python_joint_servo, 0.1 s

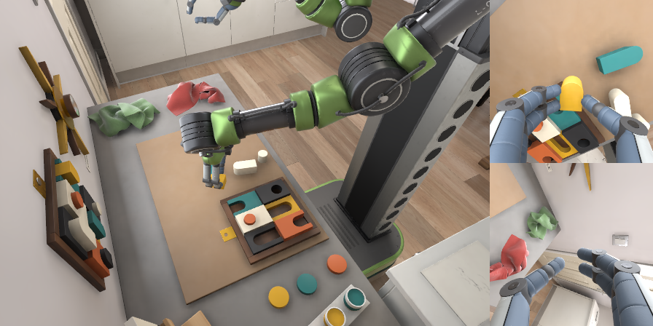R joints 25 -10 141 0 -110 0, 456 -398 1162, 78 -37 -50, 45 -22 87, 17, tips 0 -17 145, 12 16 146, -12 17 147. L joints -21 31 46 37 -92 68, 556 -30 884, 1 1 -100, -63 -77 -2, 26, tips 0 22 145, 12 -22 146, -12 -21 147. Torso joints 778. Base. Camera 700 478 1542, -27 -60 -76, -91 42 -1
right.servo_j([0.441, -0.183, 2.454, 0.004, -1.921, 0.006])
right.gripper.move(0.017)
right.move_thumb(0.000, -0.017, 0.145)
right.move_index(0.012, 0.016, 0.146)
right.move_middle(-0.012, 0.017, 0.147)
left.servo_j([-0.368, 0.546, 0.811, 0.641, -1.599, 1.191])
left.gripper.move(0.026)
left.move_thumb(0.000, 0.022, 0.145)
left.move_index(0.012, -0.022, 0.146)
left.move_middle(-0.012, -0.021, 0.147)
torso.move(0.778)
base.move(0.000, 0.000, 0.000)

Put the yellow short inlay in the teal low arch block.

right.servo_j([0.442, -0.184, 2.456, 0.004, -1.921, 0.005])
left.servo_j([-0.375, 0.639, 0.649, 0.499, -1.773, 0.814])
left.gripper.move(0.011)
left.move_thumb(0.000, 0.012, 0.142)
left.move_index(0.012, -0.014, 0.144)
left.move_middle(-0.012, -0.012, 0.144)
